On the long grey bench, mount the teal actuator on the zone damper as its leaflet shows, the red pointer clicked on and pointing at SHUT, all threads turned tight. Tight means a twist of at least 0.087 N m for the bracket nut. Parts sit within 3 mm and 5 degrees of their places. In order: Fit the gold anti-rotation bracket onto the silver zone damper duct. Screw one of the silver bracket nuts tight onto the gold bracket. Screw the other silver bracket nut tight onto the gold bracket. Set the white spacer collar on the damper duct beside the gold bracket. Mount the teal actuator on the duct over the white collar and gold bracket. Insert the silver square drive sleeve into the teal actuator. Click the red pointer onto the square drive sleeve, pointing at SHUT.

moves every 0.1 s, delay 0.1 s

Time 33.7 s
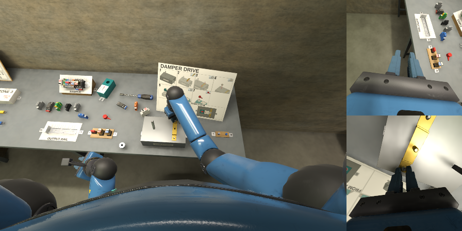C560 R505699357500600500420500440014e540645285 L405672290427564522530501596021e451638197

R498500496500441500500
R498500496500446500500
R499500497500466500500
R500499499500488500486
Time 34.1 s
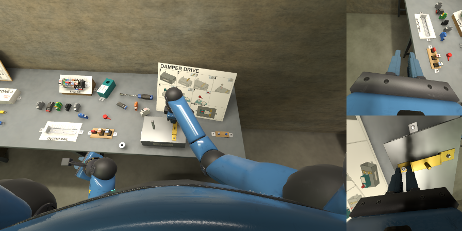C560 R504699355500600500489500401014e540645284 L405672290427564522530500596021e451638198

hold
R500500500
hold
hold
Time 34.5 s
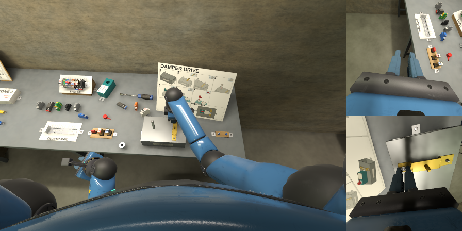C560 R504699355500600500494500400009e540645284 L405672290427564522530500596021e451638198

hold
R501501502500525500500
R502501504500550500500
R503501504500558500500
R504500504500559500500
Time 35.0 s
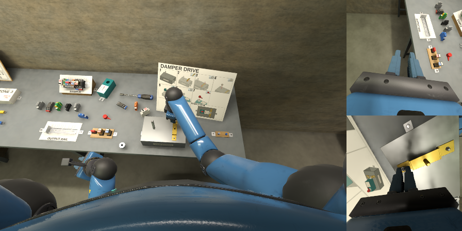C560 R504699356500600500458500409009e540645284 L405672290427564522530500596021e451638198

R504500503500559500500
R505500502500559500500
R505500501500558500500
R505500500500558500500
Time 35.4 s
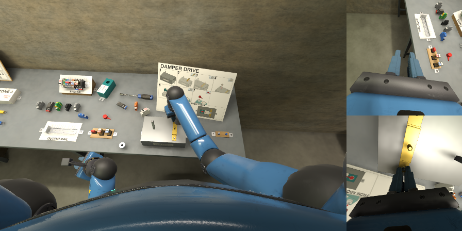C560 R506699357500600500403500476009e541645285 L405672290427564522530501596021e451638197

R505500499500559499500
R505500498499559499500
R504500497500559500500
R503500497500559500500
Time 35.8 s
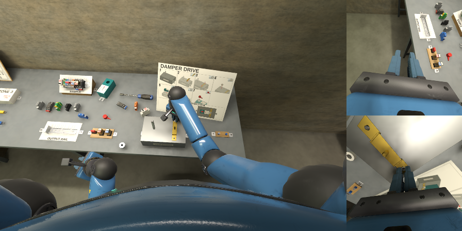C560 R507699357500600500421500561009e541645284 L405672290427564522530500596021e451638198

R502500496500558500500
R501500496500554499510
R501500498499534499505
R501500499500512500500
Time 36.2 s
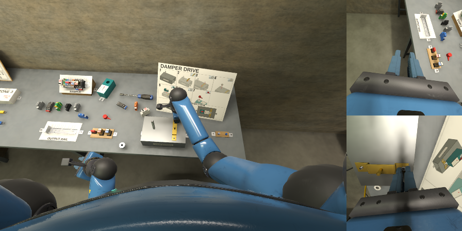C560 R508699355500600500496500600009e542646283 L405672290427564522530500596021e451638198

hold
R500500501500496500500
R499500502500475500500
R499500503500452500500
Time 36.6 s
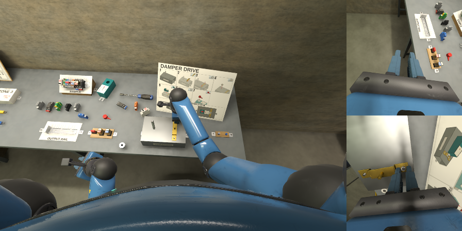C560 R509699355500600500504500600014e542646282 L405672290427564522530501596021e451638197

R499500504500443500500
R498499504500442500500
R496499503500441500500
R496500503500441500500
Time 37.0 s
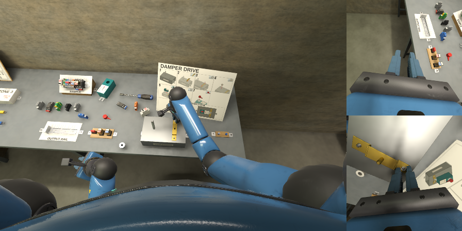C560 R508700356500600500432500573014e542645284 L405672290427564522530500596021e451638197

R496500501500441500500
R495500500500441501500
R495499499500441501500
R496499498500441500500
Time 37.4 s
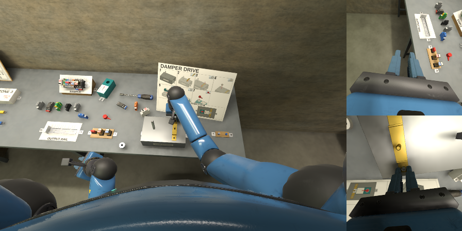C560 R506700357500600500400500492014e541645285 L405672290427564522530501596021e451638197

R496500498500442500500
R497500497500441500500
R498500496500441500500
R499500496500446500500
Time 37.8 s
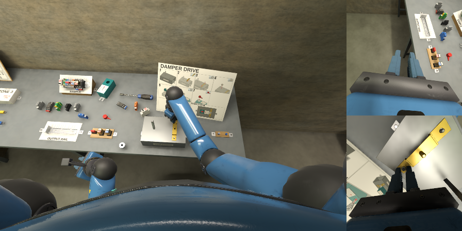C560 R504699356500600500445500417014e540645285 L405672290427564522530501596021e451638197

R500499497500466500500
R500499499500488500486
hold
hold
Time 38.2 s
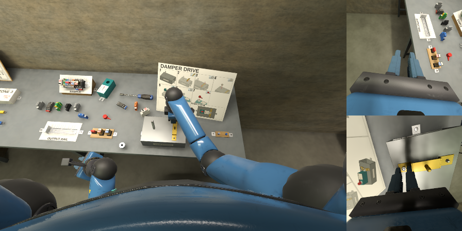C560 R504699355500600500494500400014e540645284 L405672290427564522530500596021e451638198

hold
hold
hold
hold
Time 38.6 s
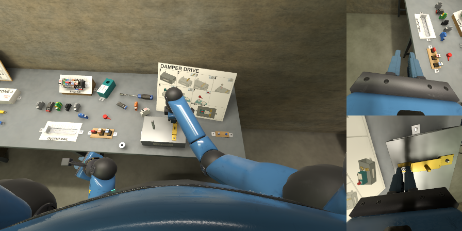C560 R504699355500600500494500400009e540645284 L405672290427564522530500596021e451638198

hold
R501500502500525500500
R501500504500550500500
R502500504500558500500
R503500504500558500500
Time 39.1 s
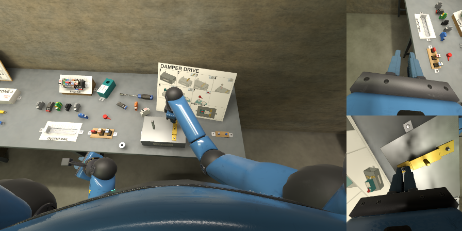C560 R504699356500600500458500409009e540645285 L405672290427564522530500596021e451638198

R504500503500559500500
R505500502500559499500
R505500501500558499500
R505500501500558500500
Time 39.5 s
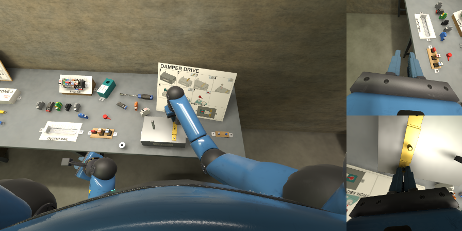C560 R506699357500600500403500476009e541645285 L405672290427564522530500596021e451638198

R505500499500559500500
R505500499500559499500
R504500498500559499500
R503500497500559499500
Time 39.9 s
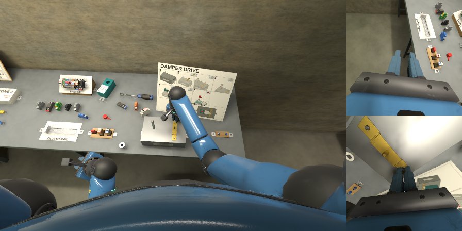C560 R507699357500600500421500561009e541645284 L405672290427564522530500596021e451638198

R502500496500558500500
R502500496500555500510
R501500498500534500505
R501500499500511499500
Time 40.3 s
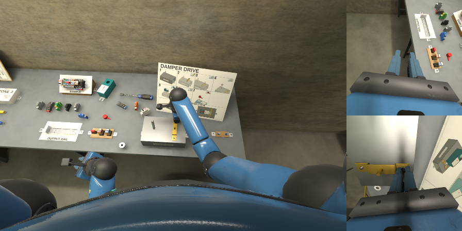C560 R508699355499600500496500600009e542646282 L405672290427564522530500596021e451638197

hold
R500500499499500500500
hold
R500499500500496500500
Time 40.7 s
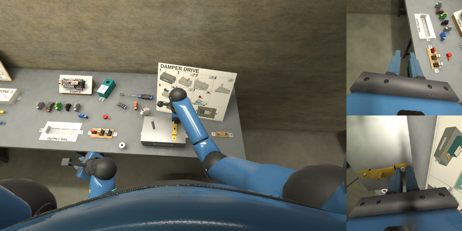C560 R508700355500600500506500600014e542646282 L405672290427564522530501596021e451638197

R500500502500475500500
R499500504500452500500
R498500504500443500500
R497499504500442501500
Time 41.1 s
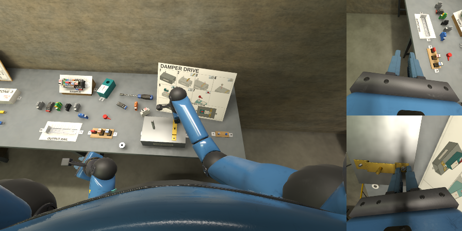C560 R508700356500600500469500595014e542646283 L405672290427564522530500596021e451638198

R497499503500441501500
R497500502500441500500
R496500501500441500500
R495500500500441500500
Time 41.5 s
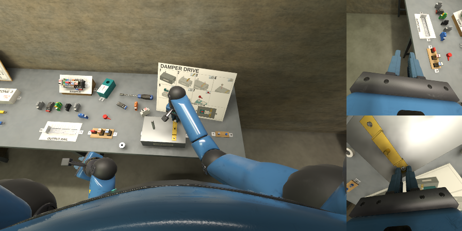C560 R507700357500600500407500536014e541645285 L405672290427564522530501596021e451638197

R495500499500441501500
R496499499500441501500
R496499498501442500500
R497500497501441500500
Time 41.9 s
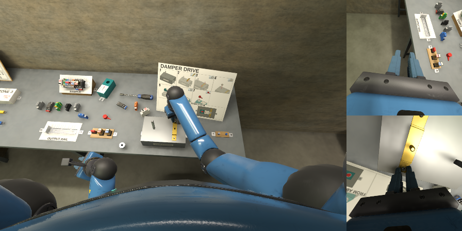C560 R505699357500600499414499449014e540645285 L405672290427564522530501596021e451638197

R498500496500441500500
R499500496500446500500
R499500497500466500500
R500499498500488500486
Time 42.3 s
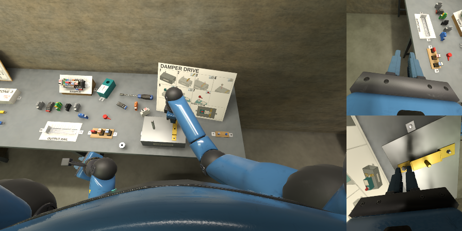C560 R504699355500600500483500401014e540645284 L405672290427564522530500596021e451638198

hold
R500500500
hold
R500500500
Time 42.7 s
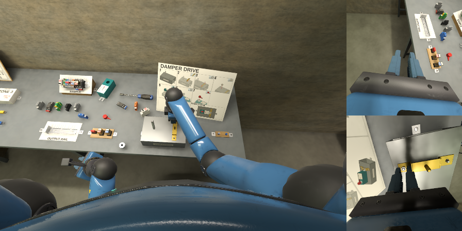C560 R504699355500600500494500400014e540645284 L405672290427564522530501596021e451638197

hold
hold
hold
R501500502500525500500
R502500504500550500500
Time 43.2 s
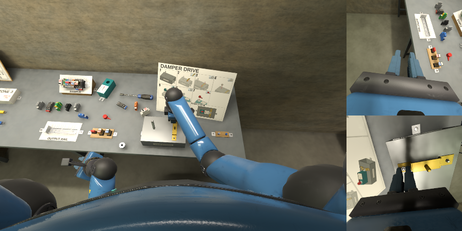C560 R504699355500600500489500401009e540645284 L405672290427564522530500596021e451638198

R503500504500558500500
R503500504500558500500
R504500503500558500500
R505500502500559500500
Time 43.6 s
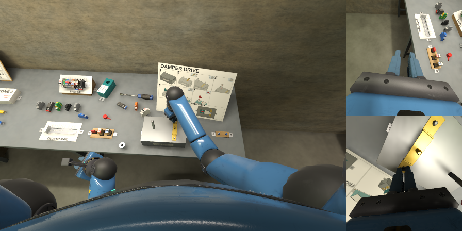C560 R505699357500600500416500445009e540645285 L405672290427564522530500596021e451638198

R505500501500559500500
R505500500500559499500
R505500499499559499500
R505500498500559500500
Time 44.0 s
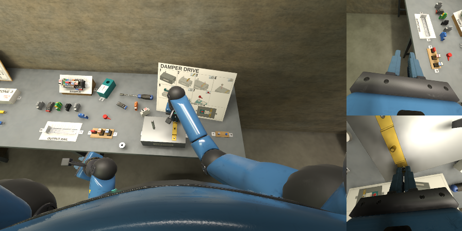C560 R507699357500600500405500532009e541645285 L405672290427564522530500596021e451638198

R504500497500558500500
R503500497500558499500
R502500496500559499500
R502500496500555500510
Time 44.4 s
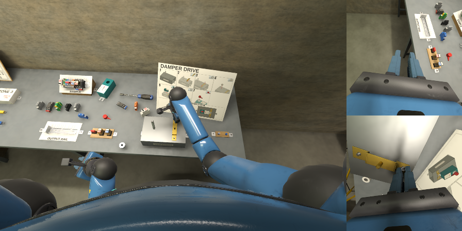C560 R508699356500600500465500594009e542646283 L405672290427564522530500596021e451638198

R501500498500534500505
hold
hold
R500500499499500500500
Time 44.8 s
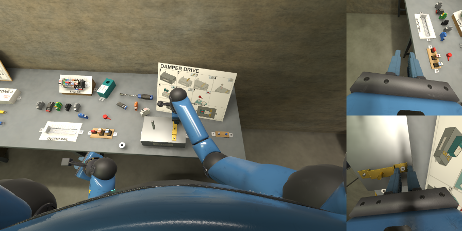C560 R509700355500600500506500600014e542646282 L405672290427564522530501596021e451638197

hold
R500499500500496500500
R500500502500475500500
R499500504500453500500
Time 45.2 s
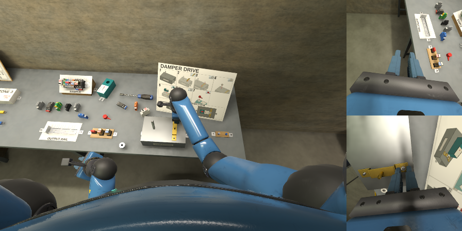C560 R508699355500600500499500600014e542646283 L405672290427564522530500596021e451638198

R498500504500443501500
R497499504500441501500
R497499503501441500500
R497500502501441500500
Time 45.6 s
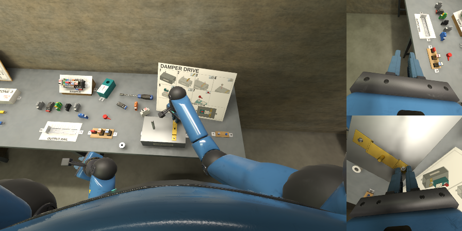C560 R507699357500600500423500564014e541645284 L405672290427564522530501596021e451638197

R496500501500441500500
R495499501500442500500
R495500499500442500500
R496500498500441500500
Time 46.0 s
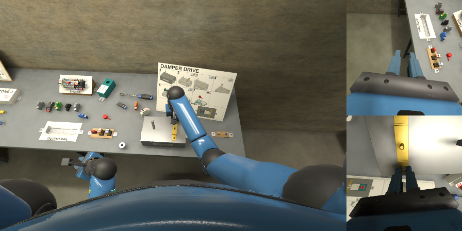C560 R506699357500600500402500481014e541645285 L405672290427564522530500596021e451638197

R496500497500441500500
R497499497500441500500
R498499496500441500500
R499500496500446500500
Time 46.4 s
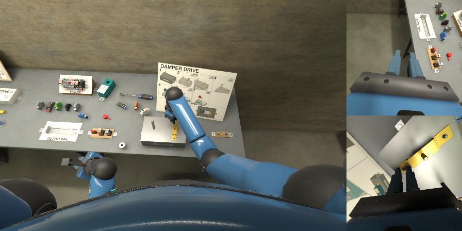C560 R504699356500600500454500411014e540645285 L405672290427564522530501596021e451638197

R499500497500466500500
R500500499500488500486
hold
hold
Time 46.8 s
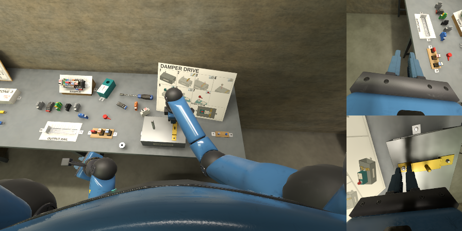C560 R504699355500600500494500400014e540645284 L405672290427564522530500596021e451638198

hold
hold
hold
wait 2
R500500502500525500500
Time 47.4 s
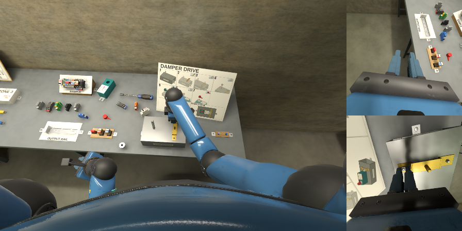C560 R504700355500600500494500400009e540645284 L405672290427564522530500596021e451638198

R501500504500550500500
R502500504500558500500
R503500504500558500500
R504500503500559500500
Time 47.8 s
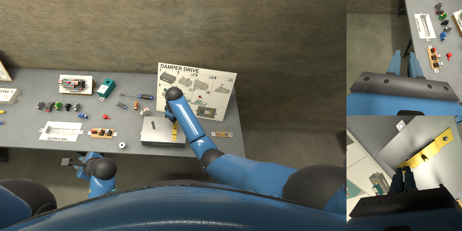C560 R504700356500600500439500421009e540645285 L405672290427564522530500596021e451638198

R504500503500559500500
R505500502500558500500
R505499501500558500500
R505499500500559499500
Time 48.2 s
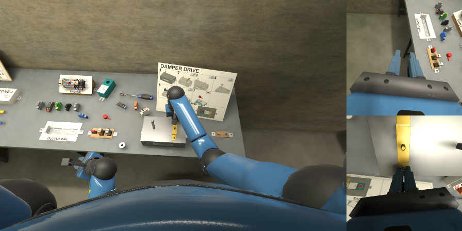C560 R506700357500600500400500498009e541645285 L405672290427564522530500596021e451638198

R505499499500559499500
R504499498500559499500
R503499497500559499500
R503499496500559499500
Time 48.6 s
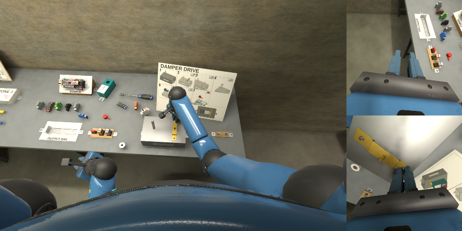C560 R508700356500600499436500577009e542645284 L405672290427564522530500596021e451638198

R502499496500555500510
R501499498500534500505
hold
R501499500500502499500
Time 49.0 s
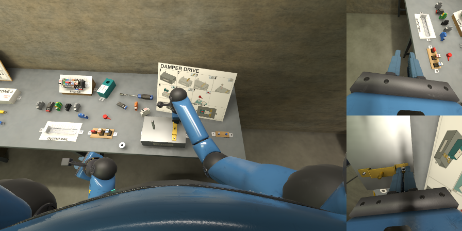C560 R508700355499600500505500600015e542646282 L405672290427564522530500596021e451638197

hold
hold
R499500500500495500500
R499500501500475501500
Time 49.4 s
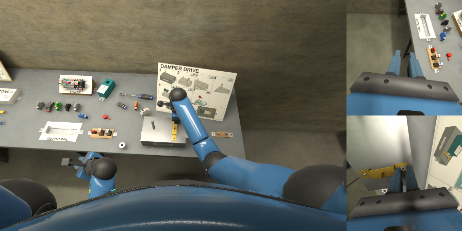C560 R508699355500600500507500600014e542646282 L405672290427564522530501596021e451638197

R499500503500453501500
R499500504500443500500
R498500504500441500500
R497500504500441500500
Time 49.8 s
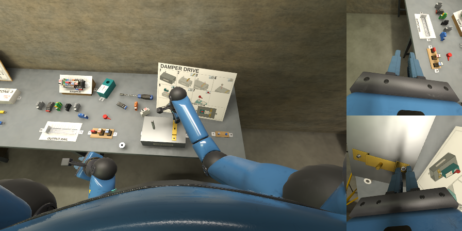C560 R508700356500600500449500586014e542646284 L405672290427564522530501596021e451638197

R496500503500441500500
R496500501500441500500
R495499500500442501500
R495499499500441501500
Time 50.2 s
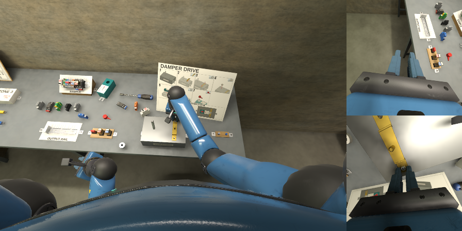C560 R507700357500600500401500514014e541645285 L405672290427564522530501596021e451638197

R496500498500441500500
R497500497500442500500
R497499497500441500500
R498500496500441500500
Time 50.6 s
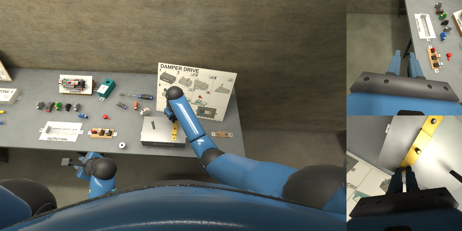C560 R505700356500600499427500431014e540645285 L405672290427564522530501596021e451638197

R498500496500446501500
R499499497500466501500
R500499499500488500486
hold
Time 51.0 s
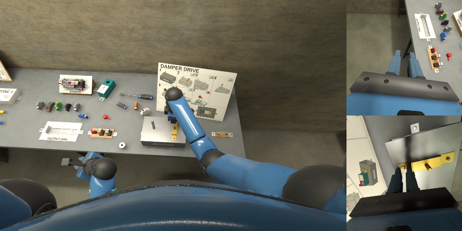C560 R504699355500600500493500400014e540645284 L405672290427564522530501596021e451638197

hold
hold
hold
hold
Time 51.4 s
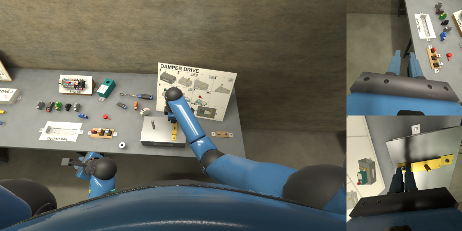C560 R504699355500600499494499400009e540645284 L405672290427564522530500596021e451638198

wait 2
R501500502501516500500
R501500503500532500500
R501500503500538500500
R501500503500536500500
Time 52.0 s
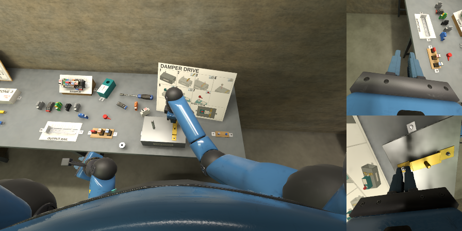C560 R504699355500600500471499404010e540645285 L405672290427564522530500596021e451638198

R501500502500523500500
hold
hold
hold
